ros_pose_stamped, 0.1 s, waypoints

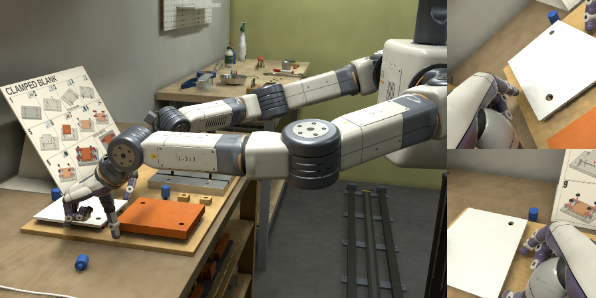R 774 87 35, 13 56 -82, 98 -21 1, 37, tips 15 11 125, 15 82 126, 6 43 74, -10 40 66, -21 40 59. L 777 266 33, 3 -7 -100, -95 30 -5, 69, tips 15 11 123, 15 -103 125, 7 -44 74, -10 -40 66, -22 -39 59. Base. Camera 493 1222 494, 2 -96 -29, -100 -3 3
right_pose: {position: {x: 0.7739, y: 0.0873, z: 0.0348}, orientation: {x: -0.742, y: -0.599, z: -0.238, w: 0.187}}
right_gripper: {position: 0.0367}
right_thumb: {thumb_x: 0.0151, thumb_y: 0.0111, thumb_z: 0.1246}
right_index: {index_x: 0.0152, index_y: 0.0823, index_z: 0.1256}
right_middle: {middle_x: 0.0061, middle_y: 0.0434, middle_z: 0.0740}
right_ring: {ring_x: -0.0096, ring_y: 0.0400, ring_z: 0.0658}
right_little: {little_x: -0.0215, little_y: 0.0396, little_z: 0.0590}
left_pose: {position: {x: 0.7771, y: 0.2659, z: 0.0330}, orientation: {x: 0.590, y: -0.806, z: 0.037, w: 0.007}}
left_gripper: {position: 0.0693}
left_thumb: {thumb_x: 0.0147, thumb_y: 0.0108, thumb_z: 0.1233}
left_index: {index_x: 0.0148, index_y: -0.1031, index_z: 0.1245}
left_middle: {middle_x: 0.0065, middle_y: -0.0438, middle_z: 0.0741}
left_ring: {ring_x: -0.0102, ring_y: -0.0399, ring_z: 0.0660}
left_little: {little_x: -0.0218, little_y: -0.0394, little_z: 0.0593}
base: {forward: 0.0000, left: 0.0000, turn_left: 0.000}

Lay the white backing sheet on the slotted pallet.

right_pose: {position: {x: 0.7754, y: 0.0952, z: 0.0334}, orientation: {x: -0.738, y: -0.604, z: -0.236, w: 0.189}}
right_gripper: {position: 0.0366}
right_thumb: {thumb_x: 0.0152, thumb_y: 0.0112, thumb_z: 0.1247}
right_index: {index_x: 0.0153, index_y: 0.0824, index_z: 0.1256}
right_middle: {middle_x: 0.0058, middle_y: 0.0432, middle_z: 0.0732}
right_ring: {ring_x: -0.0097, ring_y: 0.0400, ring_z: 0.0660}
right_little: {little_x: -0.0208, little_y: 0.0395, little_z: 0.0574}
left_pose: {position: {x: 0.7754, y: 0.2578, z: 0.0307}, orientation: {x: 0.594, y: -0.804, z: 0.034, w: 0.007}}
left_gripper: {position: 0.0688}
left_thumb: {thumb_x: 0.0152, thumb_y: 0.0108, thumb_z: 0.1232}
left_index: {index_x: 0.0148, index_y: -0.1037, index_z: 0.1246}
left_ring: {ring_x: -0.0103, ring_y: -0.0398, ring_z: 0.0660}
left_little: {little_x: -0.0215, little_y: -0.0394, little_z: 0.0593}
